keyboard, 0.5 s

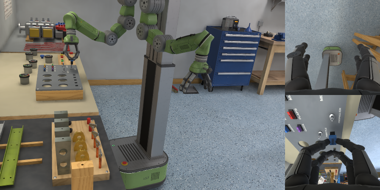R -413 493 1755, 9 94 -32, 96 0 28, 12, tips 18 -12 145, 18 15 145, -18 4 145, -18 -4 145. L 315 479 1332, 0 100 0, -92 0 -39, 126, tips 18 74 147, 18 -74 147, -18 -74 147, -18 74 147. Base. Camera 647, 3 37 93, 100 -9 0

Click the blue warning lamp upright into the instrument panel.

R> d31 f22 s71 x12
